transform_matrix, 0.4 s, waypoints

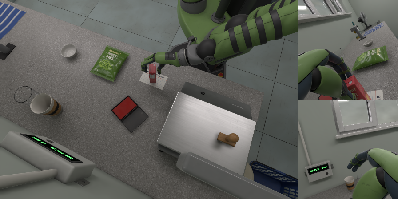R 590 11 364, 17 78 -60, 92 9 39, 118, tips 15 -28 141, 23 110 144, 6 110 144. L 514 290 84, 40 -15 -90, -84 32 -43, 52, tips 15 -7 146, 23 -75 144, 6 -75 144. Camera 630 635 714, -7 -33 -94, -94 35 -5
right matrix: -0.359 0.918 0.172 0.590 0.616 0.095 0.782 0.011 0.701 0.386 -0.599 0.364; gripper: 0.118; thumb: 0.015 -0.028 0.141; index: 0.023 0.110 0.144; middle: 0.006 0.110 0.144
left matrix: -0.357 -0.842 0.404 0.514 -0.934 0.324 -0.151 0.290 -0.004 -0.432 -0.902 0.084; gripper: 0.052; thumb: 0.015 -0.007 0.146; index: 0.023 -0.075 0.144; middle: 0.006 -0.075 0.144

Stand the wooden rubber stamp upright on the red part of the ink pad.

right matrix: -0.359 0.917 0.172 0.590 0.616 0.094 0.782 0.011 0.701 0.387 -0.599 0.364
left matrix: -0.357 -0.842 0.404 0.513 -0.934 0.323 -0.151 0.291 -0.004 -0.432 -0.902 0.096; gripper: 0.059; thumb: 0.015 -0.004 0.146; index: 0.023 -0.077 0.144; middle: 0.006 -0.077 0.144
